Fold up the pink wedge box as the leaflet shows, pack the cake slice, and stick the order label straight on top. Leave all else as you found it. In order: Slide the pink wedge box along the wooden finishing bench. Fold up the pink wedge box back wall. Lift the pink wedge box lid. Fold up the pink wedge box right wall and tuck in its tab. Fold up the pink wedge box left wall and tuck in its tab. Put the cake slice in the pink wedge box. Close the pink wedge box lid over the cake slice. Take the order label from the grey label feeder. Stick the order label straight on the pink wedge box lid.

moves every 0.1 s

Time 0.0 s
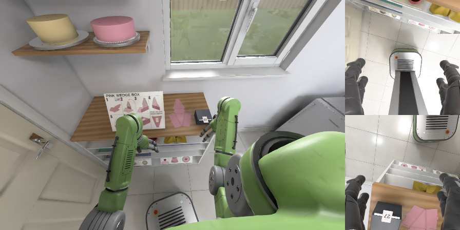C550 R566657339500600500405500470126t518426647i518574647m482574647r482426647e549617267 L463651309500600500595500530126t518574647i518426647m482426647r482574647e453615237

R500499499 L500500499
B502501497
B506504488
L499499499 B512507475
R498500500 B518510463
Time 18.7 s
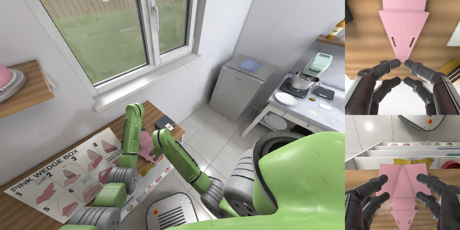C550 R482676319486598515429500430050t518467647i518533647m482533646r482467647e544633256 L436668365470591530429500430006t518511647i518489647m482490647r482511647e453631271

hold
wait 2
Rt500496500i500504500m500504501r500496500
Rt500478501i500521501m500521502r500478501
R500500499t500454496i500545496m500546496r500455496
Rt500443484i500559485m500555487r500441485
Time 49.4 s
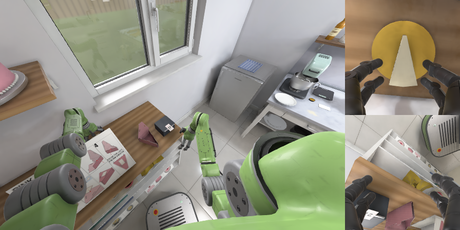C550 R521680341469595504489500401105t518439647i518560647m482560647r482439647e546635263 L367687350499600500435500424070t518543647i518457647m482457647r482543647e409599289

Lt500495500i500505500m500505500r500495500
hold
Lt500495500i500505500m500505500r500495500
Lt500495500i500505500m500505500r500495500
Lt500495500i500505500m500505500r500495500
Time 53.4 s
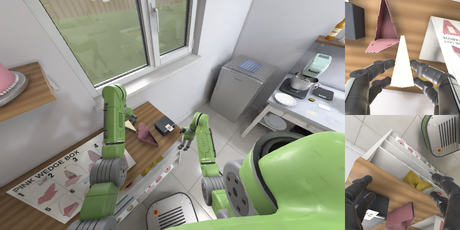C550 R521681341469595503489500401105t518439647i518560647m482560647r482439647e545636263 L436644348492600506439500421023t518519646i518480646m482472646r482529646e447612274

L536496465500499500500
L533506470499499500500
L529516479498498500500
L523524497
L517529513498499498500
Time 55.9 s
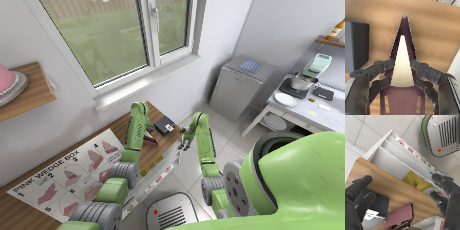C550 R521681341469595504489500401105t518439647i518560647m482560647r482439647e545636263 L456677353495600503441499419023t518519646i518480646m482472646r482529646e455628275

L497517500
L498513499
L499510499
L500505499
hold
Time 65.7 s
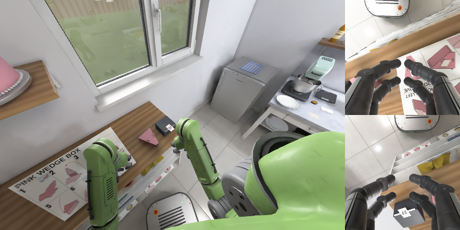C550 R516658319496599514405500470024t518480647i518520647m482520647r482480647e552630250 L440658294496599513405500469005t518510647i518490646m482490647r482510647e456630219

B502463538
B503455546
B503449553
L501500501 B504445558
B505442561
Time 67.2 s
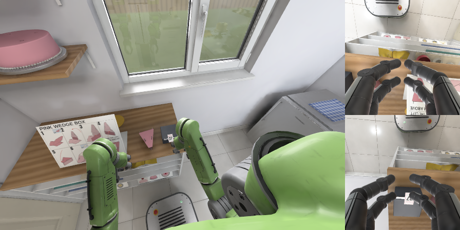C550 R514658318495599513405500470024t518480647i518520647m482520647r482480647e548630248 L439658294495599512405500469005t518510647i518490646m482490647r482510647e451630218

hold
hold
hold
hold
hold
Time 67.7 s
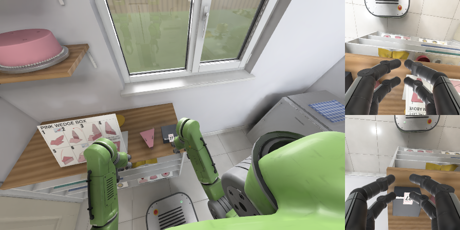C550 R516658319496599514405500470024t518480647i518520647m482520647r482480647e550630249 L440658294496599513405500469005t518510647i518490646m482490647r482510647e453630219

R496505503509486493500 L506501520499500500500e497494517
R489510505519472485500 L509503540498499499500e494490537
R485512507523467483500e509510495 L509503547498499499500e495489545
R486513507523467483500 L508502548498499499500
R487513506523467484500 L510502548499499499500
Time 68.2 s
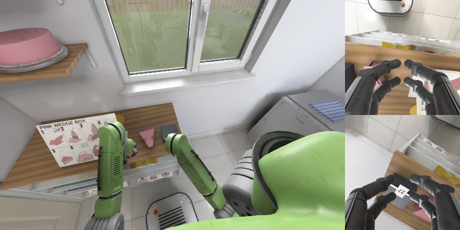C550 R511661322506592539426531440024t518480647i518520647m482520647r482480647e557635245 L443658311497600509405499469005t518510647i518490646m482490647r482510647e451624237

R488513506523467484500 L511502547499499499500
R489512506523467483500 L511502546499500499500
R490513506523466483500 L510501547499500499500
R489513507523466484500 L509502547499499499500
R490512507521468485500 L509502547
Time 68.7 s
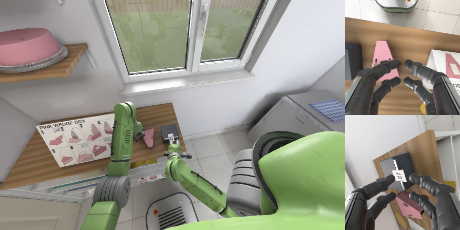C550 R504668327495566575487574434024t518480647i518520647m482520647r482480647e573636239 L448660337498600503405499468005t518510647i518490646m482490647r482510647e451621264

R494508503513480490500 L509502547500499499500
R498503499505493497500e505497495 L510502546499499499500e503480544
L510502546499499499500
L508502543
L505500527501500499500
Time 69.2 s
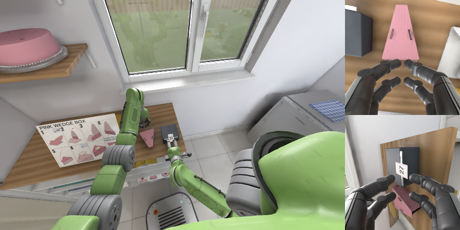C550 R501670328483555582511584447024t518480647i518520647m482520647r482480647e577635236 L454663364499600499406499466005t518510647i518490646m482490647r482510647e453609288

hold
hold
hold
hold
hold
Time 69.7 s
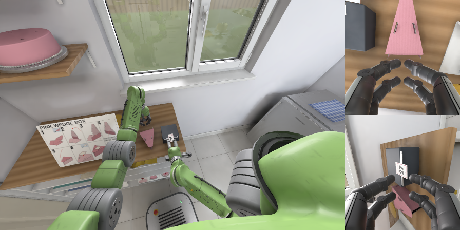C550 R501670328483555582511584447024t518480647i518520647m482520647r482480647e577635236 L455662367500600500406500466005t518510647i518490646m482490647r482510647e453609290

L498500500
R499499500
R499499499
hold
hold
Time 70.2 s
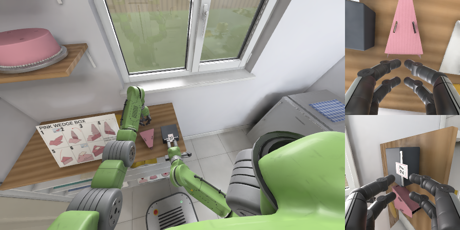C550 R501670328483555582511584446024t518480647i518520647m482520647r482480647e577635236 L454662366500600500406500466005t518510647i518490646m482490647r482510647e453609290

R497508505502500500500
R494517512503499501500 L500499499
R493519514503499501500
R493516514503500501500
R495511513
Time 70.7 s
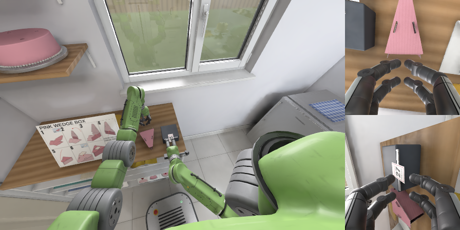C550 R499677334482551584510586450024t518480647i518520647m482520647r482480647e571638236 L454662367500600500406500466005t518510647i518490646m482490647r482510647e453608290

R496506511
R497503509
R498501509
R499499505
hold
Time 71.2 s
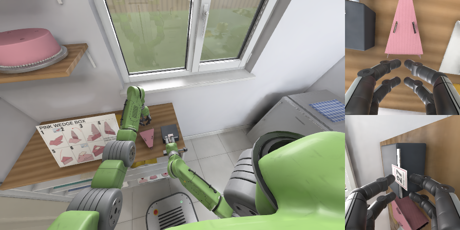C550 R497680340482550585510586451024t518480647i518520647m482520647r482480647e567640237 L454662367500600500406500466005t518510647i518490646m482490647r482510647e453608290

R500499499
hold
Rt500503500i500497500m500497500r500503500
Rt500505500i500495500m500495500r500505500
Rt500505500i500495500m500495500r500505500
Rt500505500i500495500m500495500r500505500
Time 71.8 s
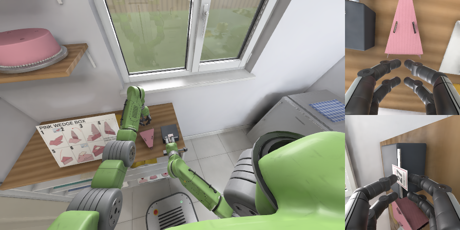C550 R497680340482550585510586451015t518485647i518516647m482516647r482484647e567640237 L454662367500600500406500466005t518510647i518490646m482490647r482510647e453608290

Rt500505500i500495500m500495500r500506500
Rt500505500i500495500m500495500r500505500
Rt500505500i500495500m500495500r500506500
Rt500505500i500495500m500495500r500506500
Rt500505500i500495500m500495500r500506500
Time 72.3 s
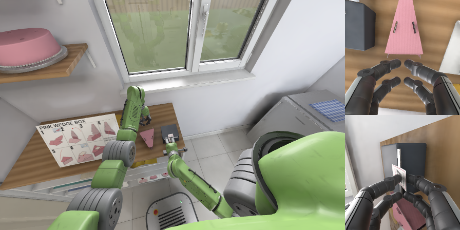C550 R497680340482550585510586451002t518492647i518509647m482509647r482491647e567640237 L454662367500600500406500466005t518510647i518490646m482490647r482510647e453608290

Rt500504500i500495500m500495500r500505500
Rt500504498i500493497m500493497r500507497
Rt500509494i500486492m500487492r500514492
Rt500513492i500481489m500482489r500519488
Ri500484491r500518490
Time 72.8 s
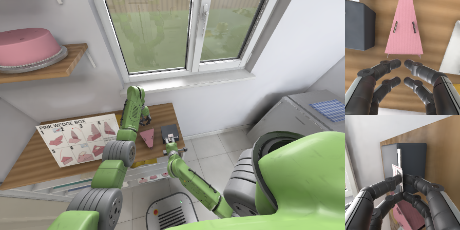C550 R497680340482550585510586451000t518494646i518505645m482506645r482496646e566640237 L454662366500600500406500466005t518510647i518490646m482490647r482510647e453608290

Rt500514494i500484492m500482491
hold
hold
Rt500513493i500483491
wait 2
R500495497
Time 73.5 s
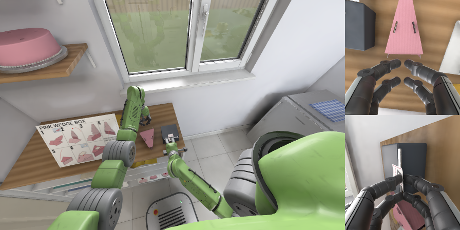C550 R497680340482550585510586451000t518494646i518505646m482506645r482496646e567640237 L454662366500600500406500466005t518510647i518490646m482490647r482510647e453608290

R500488496
R501481493
R498477492500499500500
R484480497499498499500
R468486504498497499500
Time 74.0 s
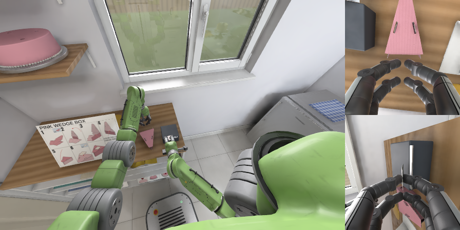C550 R496672338481551584511586450000t518495646i518506646m482506645r482496646e567639239 L454662367500600500406500466005t518510647i518490646m482490647r482510647e453608290

R456494510497496499500
R451499512496495499500
R449501513496495499500
R449501513496495499500
R449501512496495499500
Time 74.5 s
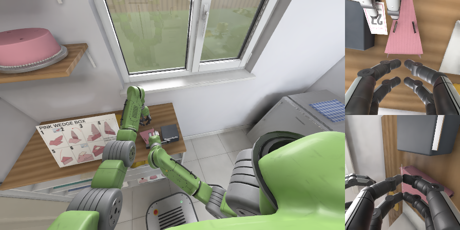C550 R468670345476557579517582446000t518495646i518506646m482506645r482496646e548643253 L455662366500600500406500466005t518510647i518490646m482490647r482510647e453608289

R453501511496495499500
R472500506
R491499502
R501499499499499500500
R502499499
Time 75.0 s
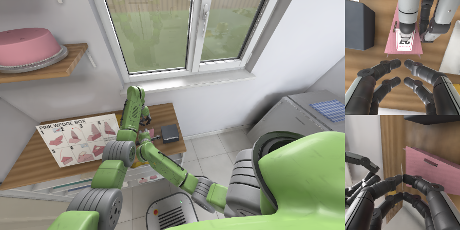C550 R455671348473560575521580443000t518495646i518506646m482506645r482496646e537642260 L455662366500600500406500466005t518510647i518490646m482490647r482510647e454609289

hold
hold
hold
R500502499499500500500t500507497i500491496m500491496r500509496
R500504498498499500500t500501500i500499500m500499500r500501500 L500500499
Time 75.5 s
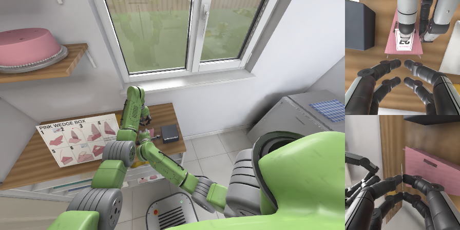C550 R455671349473561574521579443000t518494646i518506646m482506646r482495646e537642260 L455662366500600500406500466005t518510647i518490646m482490647r482510647e453609290

R501505498t500499500i500501500m500501500r500499500 L500506498498500499500
R501505499498499499500t500498500i500502500m500501500r500499500 L500512498496499498500
R501505499t500498499i500502499m500502499r500498499 L500515498495499498500
R500504499498499500500t500497500i500503500m500502500r500498500 L499515499495500498500
R500504499t500494500i500508500m500506500r500493500 L499515499495500498500
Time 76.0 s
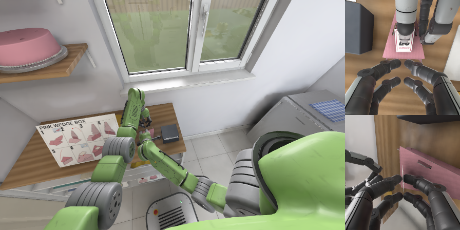C550 R456675348472564572522577440001t518492646i518508646m482509646r482493646e537642261 L454669366503600492406500466005t518510647i518490646m482490647r482510647e452607293

R500503499t500494501i500509501 L500514498495499498500
R501503499i500508500r500494500 L500514497495499498500
R501503499 L500513497496500499500
R500503499i500503501m500501501 L501511497498500499500
R500503499 L501510497
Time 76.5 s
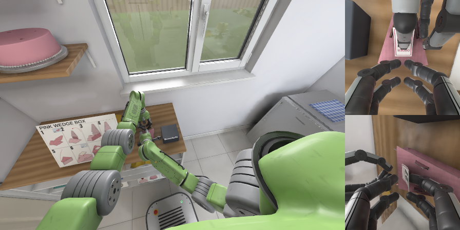C550 R455676348472564571523577440016t518486647i518518646m482514646r482485646e537642260 L454677365506598484406500465005t518510647i518490646m482490647r482510647e451602299

Rt500499500i500500501 L501509496
L501508495
Ri500498500 L501508496
Ri500498500 L501508497
Ri500497500 L501507498
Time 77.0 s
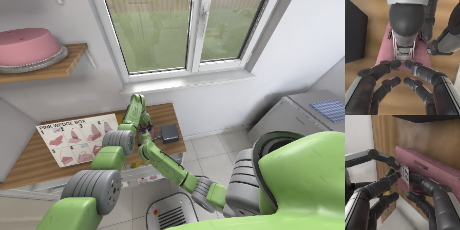C550 R456677348472564571523577440017t518485647i518518647m482515647r482485646e537642261 L455682364506599484406500465005t518510647i518490646m482490647r482510647e452604298

R500500499 L500509498e500492505
Ri500498500 Le500494504
Ri500499499 L500509498
Ri500499499
Lt499501501i500499501
